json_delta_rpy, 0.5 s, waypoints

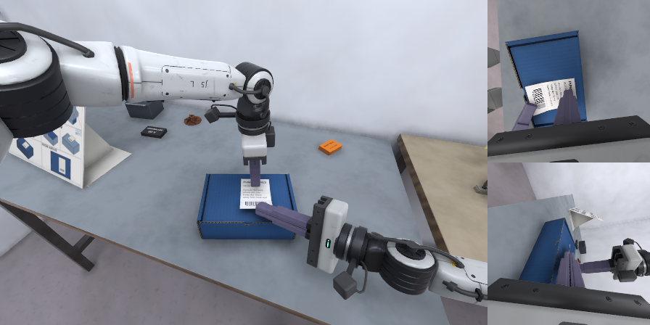R 427 -44 902, 57 78 -25, 40 0 92, 0. L 521 -32 893, 1 -7 -100, 100 0 1, 0. Base. Head 0 42. Camera 153 0 1290, 74 0 -67, 0 -100 0

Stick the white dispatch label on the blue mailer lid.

{"right": {"position": {"x": 0.0, "y": 0.0, "z": -0.9}, "grip": 0.11}, "left": {"position": {"x": 0.0, "y": 0.9, "z": -4.9}, "rotation": {"roll": 0.0, "pitch": 0.2, "yaw": 0.0}}, "base": {"forward": 0.3, "left": 0.0, "turn_left": 0.0}}
